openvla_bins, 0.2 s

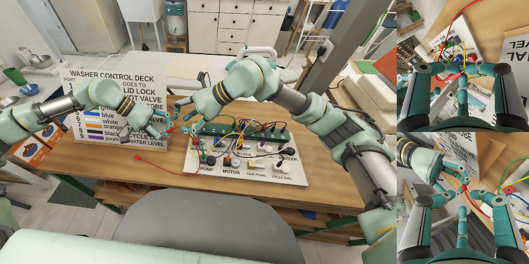R -50 -37 511, -70 39 60, 70 51 50, 34, tips 0 -25 147, 21 13 147, -22 12 147. L -107 7 574, 70 51 50, -70 38 61, 11, tips 0 13 132, 13 -7 132, -11 -6 132. Base. Camera 1406, 0 -63 -78

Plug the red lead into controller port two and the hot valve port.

111 127 132 124 124 124 61 128 128 128 128 128 128 128 128 128 128 128 128 128 128 128 0 128 128 128 128 128 128 128 128 128 128 128 128
